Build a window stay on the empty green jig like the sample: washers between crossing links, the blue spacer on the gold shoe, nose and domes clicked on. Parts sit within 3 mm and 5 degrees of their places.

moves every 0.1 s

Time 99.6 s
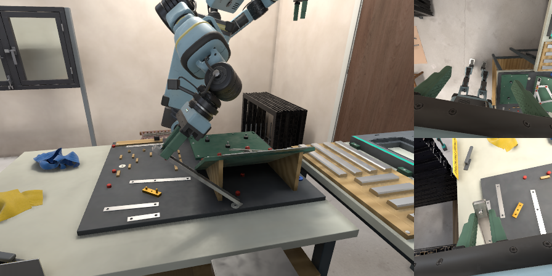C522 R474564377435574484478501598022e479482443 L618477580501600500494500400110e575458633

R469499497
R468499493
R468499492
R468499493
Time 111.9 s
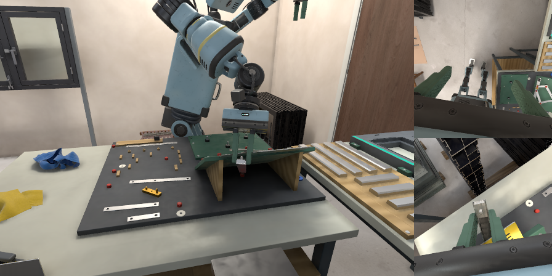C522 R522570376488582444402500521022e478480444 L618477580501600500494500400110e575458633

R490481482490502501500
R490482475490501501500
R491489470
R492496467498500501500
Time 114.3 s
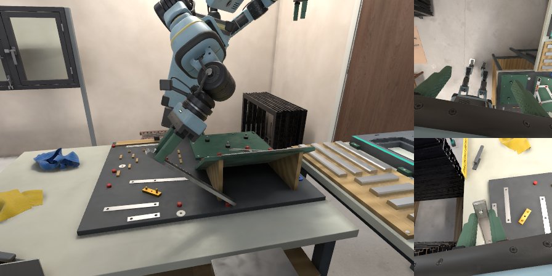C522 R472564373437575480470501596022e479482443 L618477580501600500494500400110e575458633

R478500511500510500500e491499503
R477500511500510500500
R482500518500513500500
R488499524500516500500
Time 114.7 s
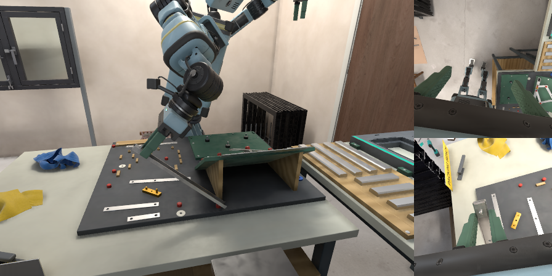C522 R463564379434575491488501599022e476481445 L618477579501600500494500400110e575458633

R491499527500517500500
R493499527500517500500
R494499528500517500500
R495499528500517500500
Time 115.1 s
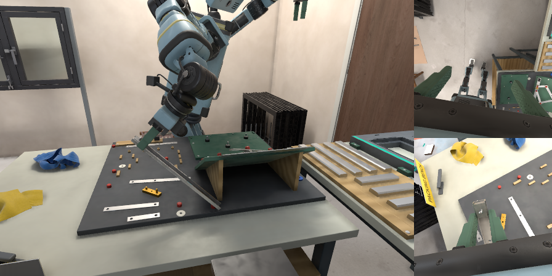C522 R459564391434574508513501599022e474478446 L618477580501600500494500400110e575458633

R498500529501517499500
R499500528500517499500
R500500528500517500500
R493499525500513500500
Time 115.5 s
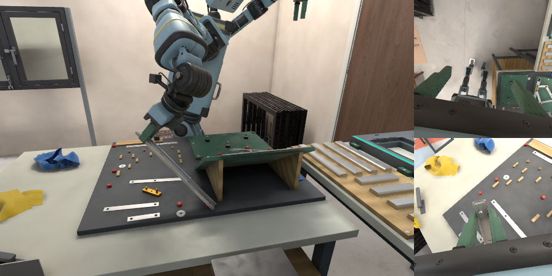C522 R459564403438575524538501593022e472476448 L618477580501600500494500400110e575458633

R481499519
R471499515
R469500515e483493512
R473500513
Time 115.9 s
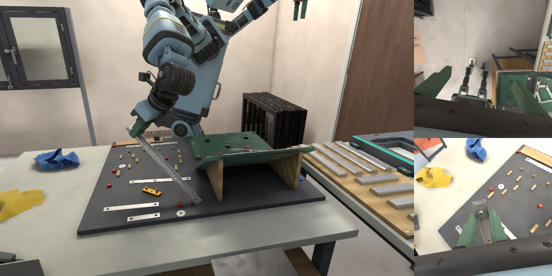C522 R450564410440575528543501590022e466472452 L618477580501600500494500400110e575458633

R480500509
R488499505500501500500
hold
R499499500500500500500
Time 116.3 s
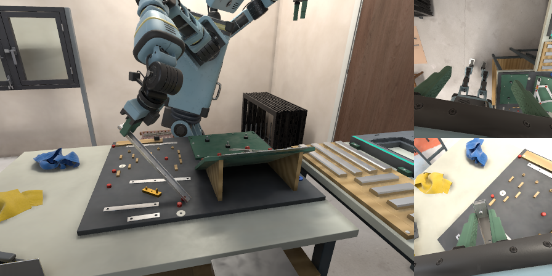C522 R442564414440575528543501590022e463471454 L618477580501600500494500400110e575458633

hold
hold
R502498500500500500490
R503495499
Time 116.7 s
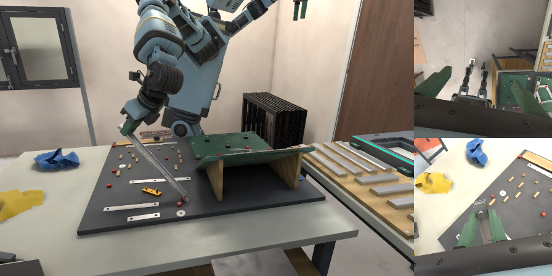C522 R442564414440575528543501590022e463471455 L618477580501600500494500400110e575458633

R503494499
R503492498
R503486499
R501481500
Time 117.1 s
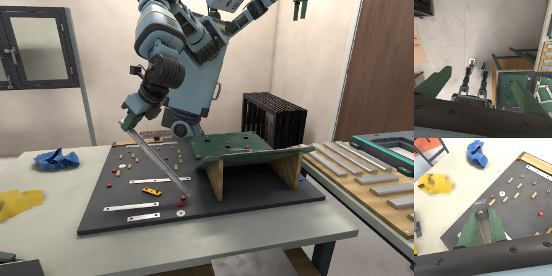C522 R444560413440575528543501590021e464469455 L618477579501600500494500400110e575458633

R500486500
hold
hold
hold
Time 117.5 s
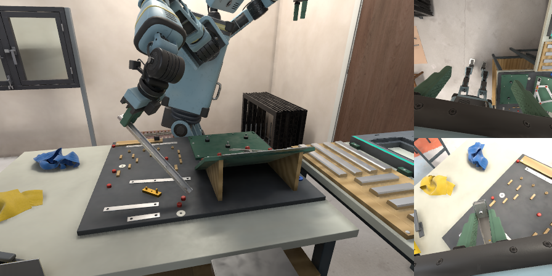C522 R444556413440575528543501590021e463467457 L618477579501600500494500400110e575458633

R500499500
hold
R500499501
R500499501
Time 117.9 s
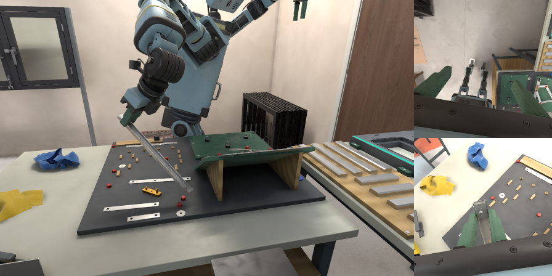C522 R444556413440575528543501590021e463467457 L618477580501600500494500400110e575458633

hold
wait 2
B500501500
B499503499
B497507499
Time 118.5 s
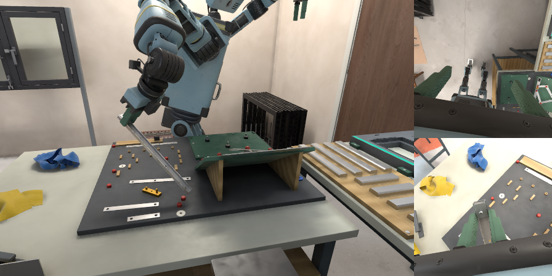C522 R443556414440575528543501590021e463467457 L618477580501600500494500400110e575458633

B496511499
B495514498
B494518497
B493521497
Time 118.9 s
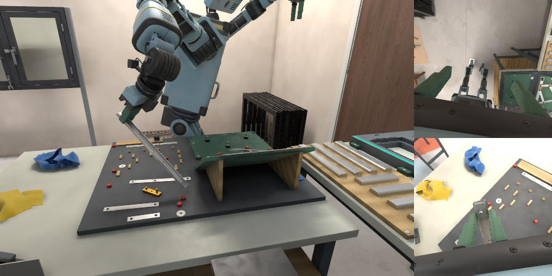C522 R440556421440575529544501590021e461467464 L616477586501600500494500400110e574458639

B492524497
B491527497
B490529497
B490531496
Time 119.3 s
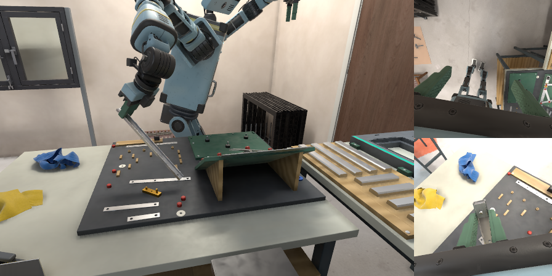C522 R435556434440575529544501590021e457467476 L613477597501600500493500400110e571458650

B489533496
B488536496
B488537495
B488538495
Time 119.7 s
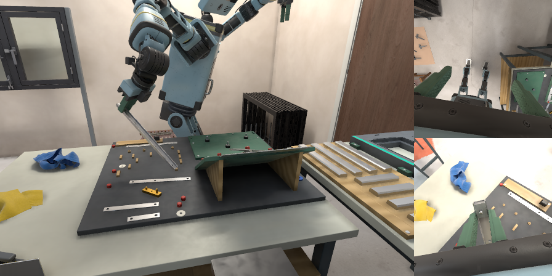C522 R429556451441575530546501589021e451467492 L609477612501600500491500400110e568458664

B487538495
B487539495
B487539495
B487539495
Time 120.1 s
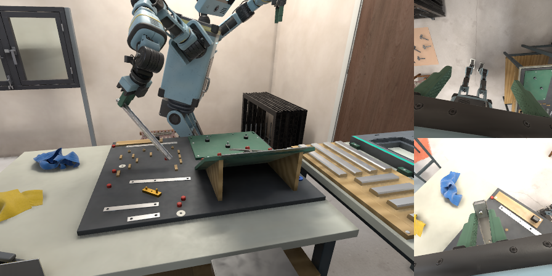C522 R424556467441575531547501588021e445467509 L606477625501600500490500401110e565458680

B487538495
B488537496
B488536496
B488534496
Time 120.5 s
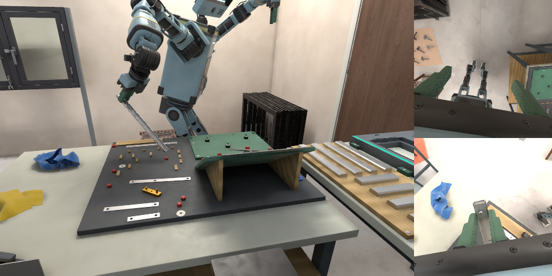C522 R418556485441575532548501588021e440467527 L602477640501600500489500401110e562458696

B489532496
B490530496
B491528496
B492525497
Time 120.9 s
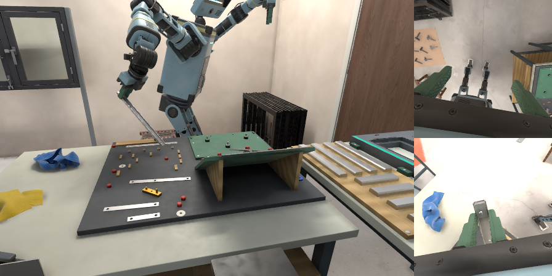C522 R412556501442575532549501587021e436467541 L599477654501600500487500401110e560458709

B493522497
B494518498
B495515498
B496511499
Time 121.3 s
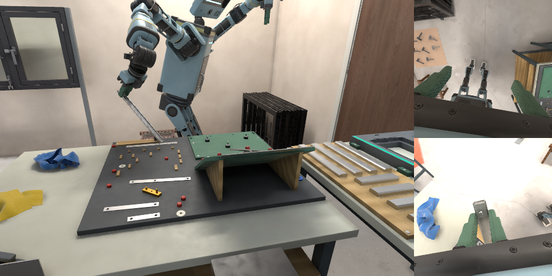C522 R410556509442575533550501587021e433467550 L597477661501600500487500401110e559458717

B497508499
B499505499
R500500499
hold
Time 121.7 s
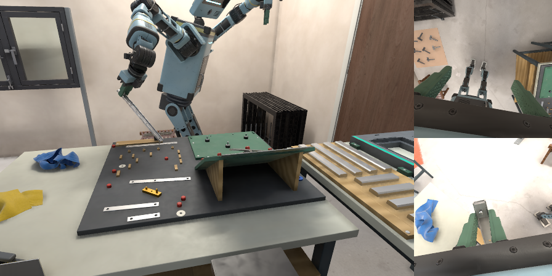C522 R409556511442575533550501587021e433467553 L597477663501600500486500401110e559458719

hold
hold
hold
hold
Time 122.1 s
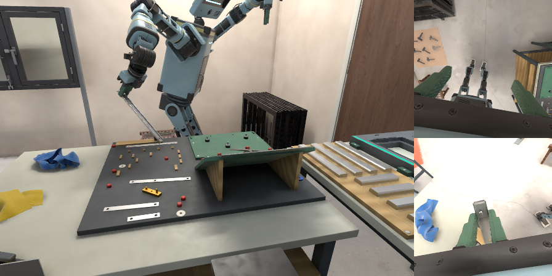C522 R409556511442575533550501587021e433467552 L597477662501600500486500401110e559458719

hold
hold
R505492500499498499500
R514486501499496498500
R530492502498492496500
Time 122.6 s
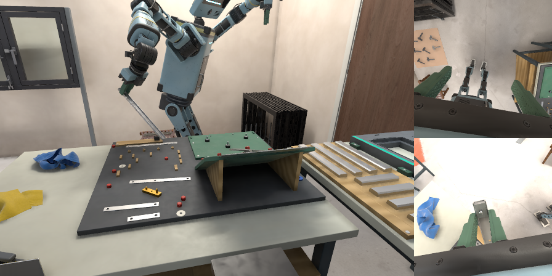C522 R411554510442575531548501588021e433465554 L597477662501600500486500401110e558458719

R545503502498489495500
R553510501498487494500
R555513500498487494500e506502494
R554513500498487494500e506506492
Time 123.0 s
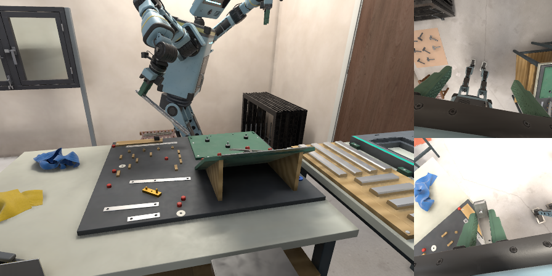C522 R430556511443580519533501594021e436463554 L597477662501600500486500401110e559458719

R554513500499487493500
R553513500499488493500
R553513498499488493500
R554513498499487493500
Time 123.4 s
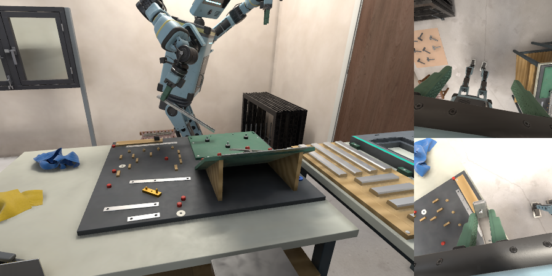C522 R454561510448585507515501599021e440467548 L597477662501600500486500401110e558458719

R554512498500487493500e513518483
R554512498500488494500e514521482
R553513497500488494500e516523482
R553515497501488493500
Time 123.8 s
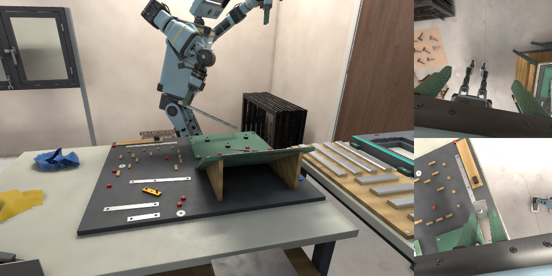C522 R480567509456590496493501600021e447475540 L597477662501600500486500401110e559458719

R550517497501489494500
R534519498500492495500
R516519498500495497500
R504512498500497498500
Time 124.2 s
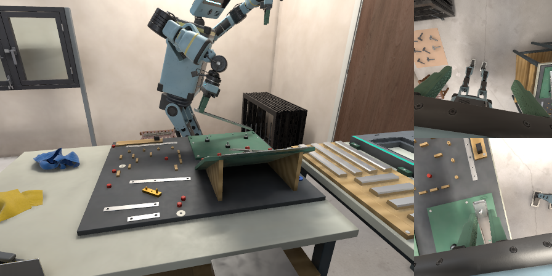C522 R495575508463592492481501598021e454484535 L597477662501600500486500401110e559458719

hold
hold
R500499501
hold
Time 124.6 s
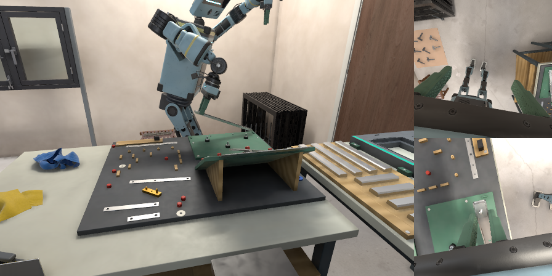C522 R495577508463593491480501598021e454485535 L597477662501600500486500401110e558458719

hold
hold
R501500499
hold
hold
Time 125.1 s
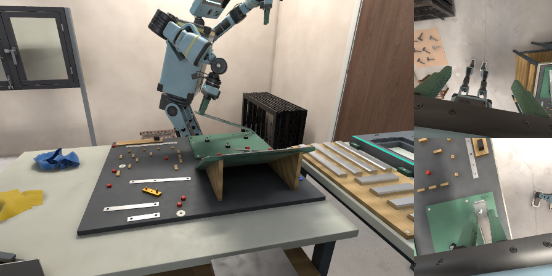C522 R495577507463593491480501598021e454485535 L597477662501600500486500401110e559458719

hold
R499511503502500495500
R498524504503501491500
R495536502503501487500
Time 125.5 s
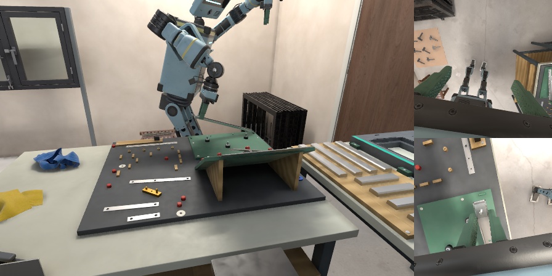C522 R495584508471596494481500598021e453485535 L597477662501600500486500401110e559458719

R493542499503500484500
R494534498502500486500
R497521499501500491500
R499509500
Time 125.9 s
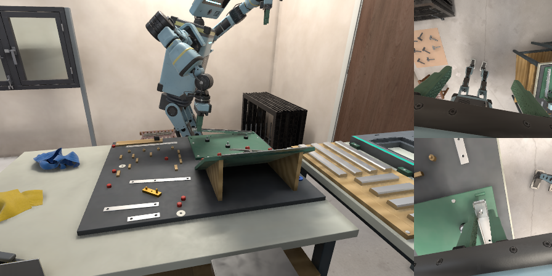C522 R492596508487599497481501598021e452487535 L597477662501600500486500401110e559458719

R500502500500500498500
hold
hold
R500501501
R500503501501500499500
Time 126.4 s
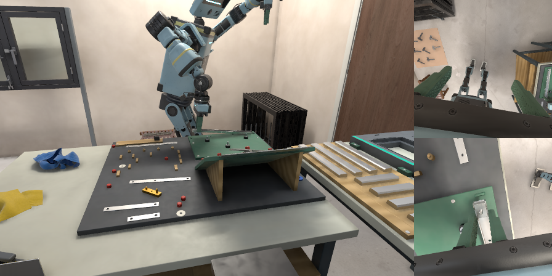C522 R492598508489599497481501598021e452487535 L597477662501600500486500401110e559458719

R500507501501500498500
R500509500501500497500
R500510500501500496500
R500510500501500496500
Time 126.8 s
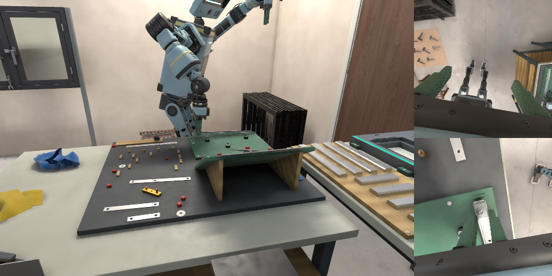C522 R492601508494600498481501598021e451488534 L597477662501600500486500401110e559458719

R500510500501500496500
R500510499500500497500
R500507500500500498500
R501504500
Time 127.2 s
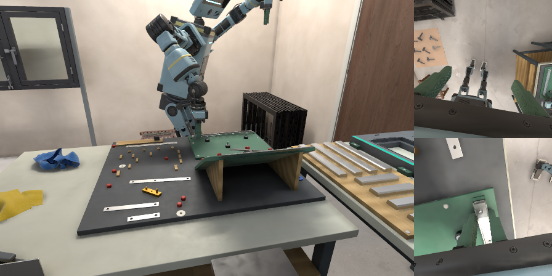C522 R492605508499600499481501598022e452490534 L597477662501600500486500401110e559458719

R501502500
hold
hold
R500500500
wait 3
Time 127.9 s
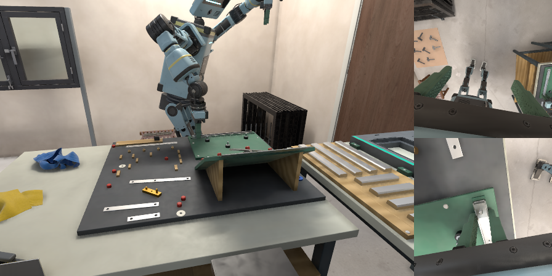C522 R492605508499600499481501598021e452490534 L597477662501600500486500401110e559458719

R500500500500500500510
R500500500500500500508
hold
hold
hold
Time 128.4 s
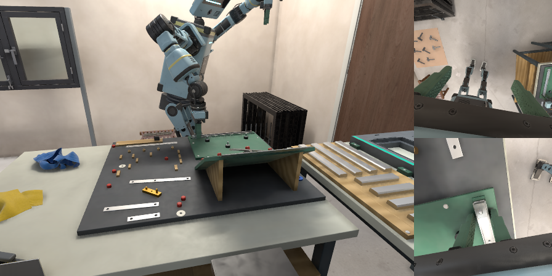C522 R492605508499600499481501598029e452490534 L597477662501600500486500401110e559458719

R501492500
R501482500500500499500
R501477500
R500478500
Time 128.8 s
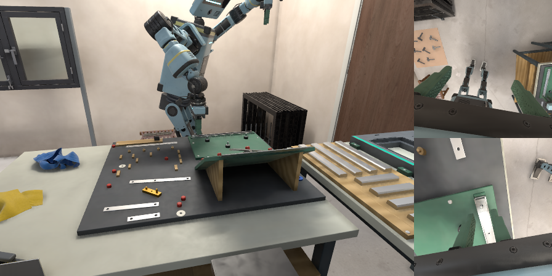C522 R492599507500600499481501598029e449486536 L597477662501600500486500401110e558458719

R499486500
hold
R500500500
hold
hold
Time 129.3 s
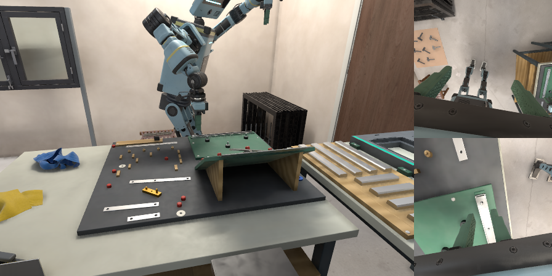C522 R492595508500600499481501598029e448484537 L597477662501600500486500401110e559458719

B500499500
B499497500
B497493501
B496490501
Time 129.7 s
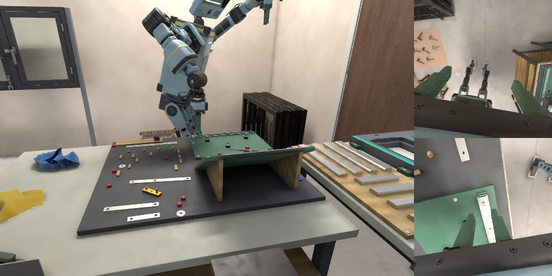C522 R492595506500600499481501598029e447484535 L596477661501600500487500401110e558458718

B495487501
B493485501
B492482502
B491479502
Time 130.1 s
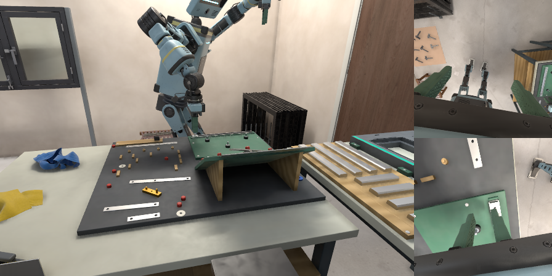C522 R488595500500600499480501598029e444484529 L592477655501600500487500401110e554458712

B491477503
B490475503
B488472503
B487470503
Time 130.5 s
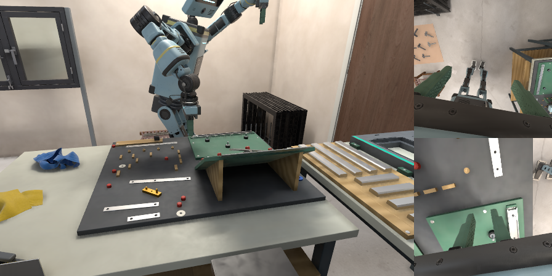C522 R483595489500600499479501598029e439484519 L586478645501600500488500401110e548458703

B487468503
B486467503
B486465503
B485463504
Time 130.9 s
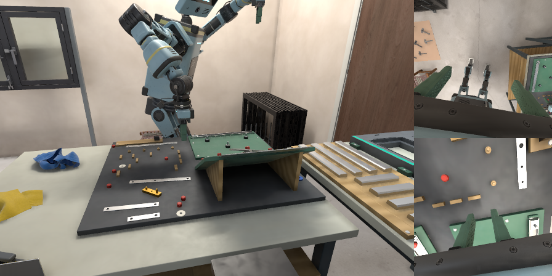C522 R477595475500600499478501598029e433484505 L578477633501600500489500401110e539458690

B484462504
B484462504
B484461504
B484461504
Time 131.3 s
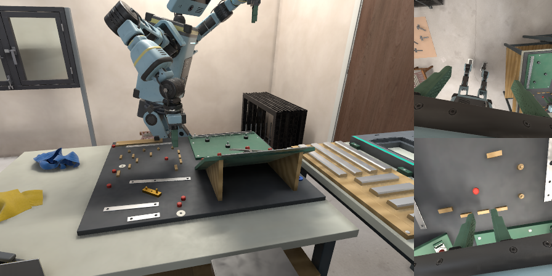C522 R471595462500600499477501597029e426484489 L570477620501600500490500401110e530458675

B484460504
B483460504
B483461504
B484461503
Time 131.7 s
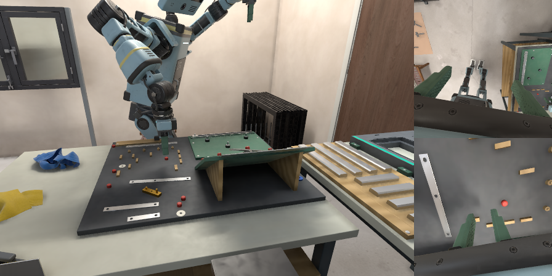C522 R463595443500600499476501597029e418484473 L560477603501600500491500400110e520458660

B484461503
B484462504
B485463504
B486465504
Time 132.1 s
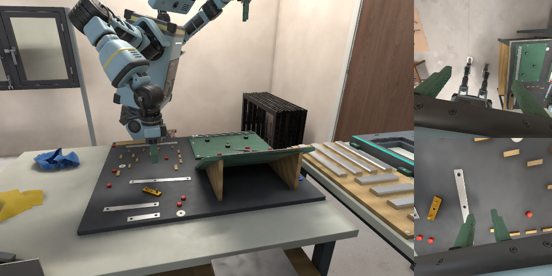C522 R457595428500600499475501597029e412484457 L552477589501600500492500400110e511458645

B486467503
B487469503
B488469503
B488471503
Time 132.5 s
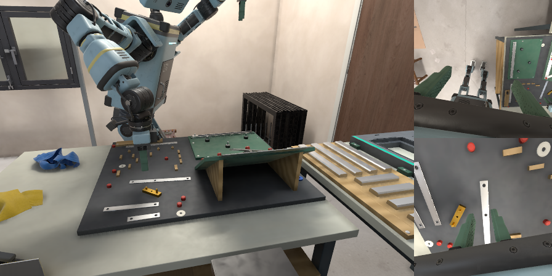C522 R452595415500600499474501597029e406484443 L546477577501600500493500400110e504458632

B489474502
B490477502
B491479502
B493482502
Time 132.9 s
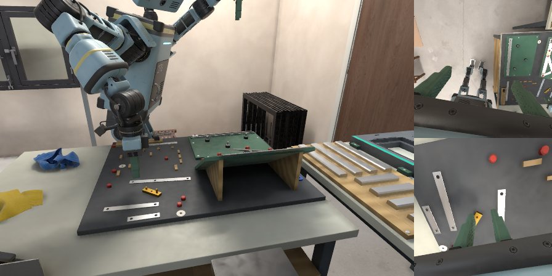C522 R448595406500600499474501596029e402484433 L541477568501600500494500400110e498458623

B494485502
B495487501
B496490501
B497493501
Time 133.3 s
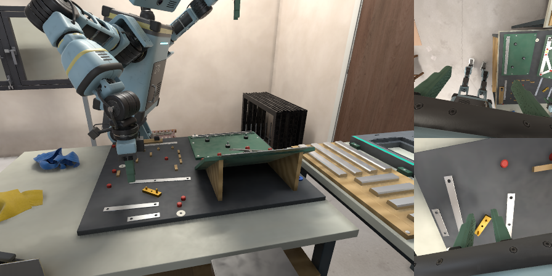C522 R446595401500600499473501596029e400484427 L538477563501600500494500400110e496458617

hold
hold
hold
R505498501500497500529
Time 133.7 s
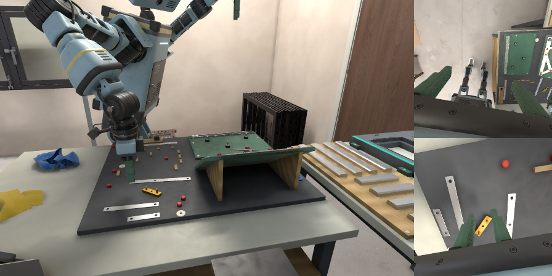C522 R446595401500600499473501596029e399484426 L538477564501600500494500400110e495458617

R510497501500492500500
R513500500500483500500
R515503501500474500500
R516505501500471500500
